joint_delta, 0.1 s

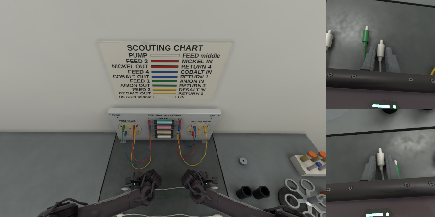R joints 11 26 -70 75 31 -93 123, 322 -260 16, 1 -67 -74, -100 -1 0, 19. L joints 15 15 -77 66 42 -98 118, 317 187 16, -2 67 -74, 100 2 -1, 19. Torso joints 943. Base. Head 0 48. Camera 133 -1 852, 67 0 -74, 0 -100 0

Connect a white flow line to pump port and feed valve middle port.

R500500500500500500500481 L500500500500500500500481 B500500500 E501500
